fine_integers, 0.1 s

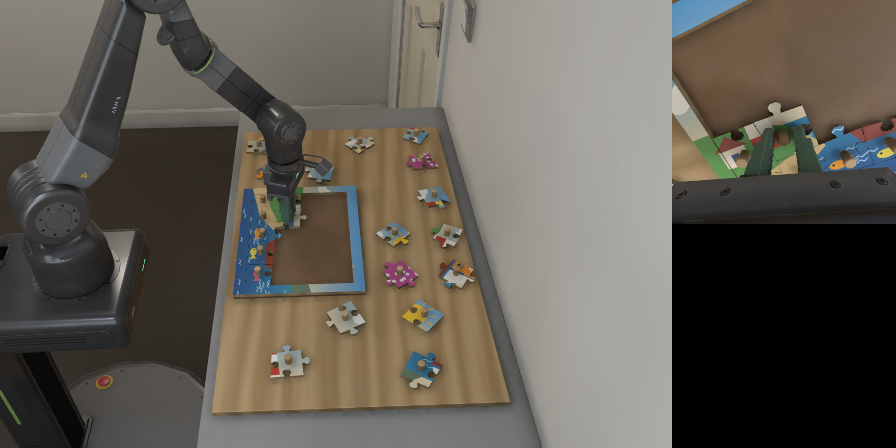R 474 160 38, 0 0 -100, -32 -95 0, 22. Base. Camera 521 -913 975, 4 74 -67, 100 -6 -1
47448,16031,3768,30971,-5069,23,2193,0,0,0

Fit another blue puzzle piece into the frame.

47451,16030,3774,30973,-5064,26,2689,1,-6,-1
